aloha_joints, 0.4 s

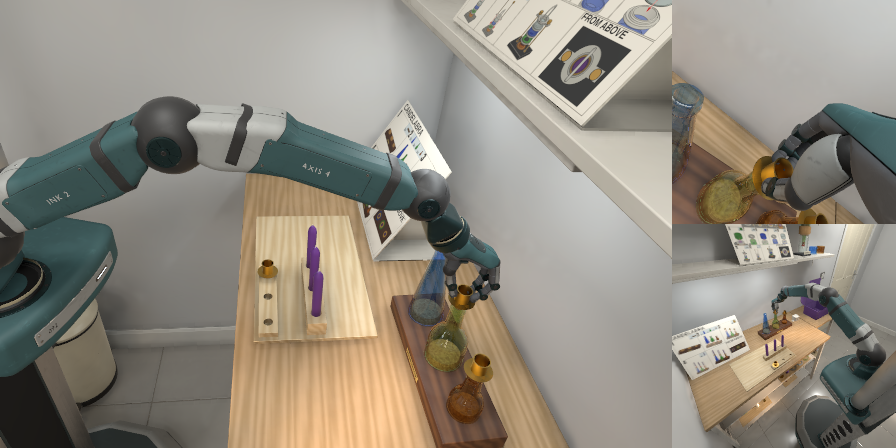R joints -13 54 55 34 0, 793 189 217, 0 0 -100, 97 23 0, 17, tips 15 30 124, 21 63 125, 3 63 125. Torso joints 671. Base. Camera 634 -458 793, -10 80 -59, 98 17 7
[-0.232, 0.939, 0.963, 0.595, -0.001, 0.18, 0.015, 0.030, 0.124, 0.021, 0.063, 0.125, 0.003, 0.063, 0.125, 0.671, 0.000, 0.000, 0.000]

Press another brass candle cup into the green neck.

[-0.231, 0.982, 0.969, 0.546, -0.001, 0.03, 0.017, 0.047, 0.119, 0.020, 0.053, 0.122, 0.004, 0.057, 0.123, 0.671, 0.000, 0.000, 0.000]
